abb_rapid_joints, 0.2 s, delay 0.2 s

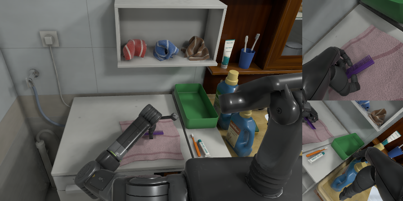R joints 68 67 -39 133 76 -80 34, 400 -219 242, 13 6 -99, 89 43 15, 96, tips 15 -12 123, 21 106 124, 4 106 125, -13 107 122, -28 104 102. L joints 45 34 -42 105 28 -87 45, 532 184 35, -1 0 -100, -100 -5 1, 13, tips 17 -27 106, 17 -66 108, 6 -44 64, -10 -42 57, -22 -42 52. Torso joints 293. Base. Camera -252 249 786, 81 -7 -58, -6 -100 3
T_ROB_R: MoveAbsJ [67.7,67.4,-38.6,132.7,76.1,-79.9,34.4], vmax, fine, tool0;
T_ROB_R: g_MoveTo 96.0;
T_ROB_R: Set_thumb [15.0,-12.1,123.1];
T_ROB_R: Set_index [21.1,105.7,124.2];
T_ROB_R: Set_middle [3.9,106.4,125.3];
T_ROB_R: Set_ring [-12.6,106.7,121.6];
T_ROB_R: Set_little [-28.2,104.4,102.2];
T_ROB_L: MoveAbsJ [45.1,33.6,-41.9,104.7,27.8,-87.1,45.2], vmax, fine, tool0;
T_ROB_L: g_MoveTo 13.4;
T_ROB_L: Set_thumb [17.1,-26.9,106.4];
T_ROB_L: Set_index [17.5,-66.3,107.7];
T_ROB_L: Set_middle [6.1,-44.3,64.2];
T_ROB_L: Set_ring [-10.4,-42.1,57.3];
T_ROB_L: Set_little [-21.9,-41.7,52.3];
Set_torso [292.9];
Set_base [0.0,0.0,0.0];

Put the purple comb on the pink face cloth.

T_ROB_R: MoveAbsJ [67.7,67.4,-38.6,132.7,76.1,-80.0,34.4], vmax, fine, tool0;
T_ROB_R: Set_thumb [14.9,-12.0,123.1];
T_ROB_R: Set_index [21.1,105.6,124.3];
T_ROB_R: Set_middle [3.9,106.3,125.3];
T_ROB_R: Set_little [-28.2,104.3,102.2];
T_ROB_L: MoveAbsJ [42.7,34.5,-43.3,103.0,25.8,-83.2,46.7], vmax, fine, tool0;
T_ROB_L: g_MoveTo 0.0;
T_ROB_L: Set_thumb [16.8,-29.3,105.0];
T_ROB_L: Set_index [17.5,-61.8,105.9];
T_ROB_L: Set_middle [6.1,-43.9,64.4];
T_ROB_L: Set_ring [-10.1,-41.5,57.6];
T_ROB_L: Set_little [-21.6,-41.7,52.1];
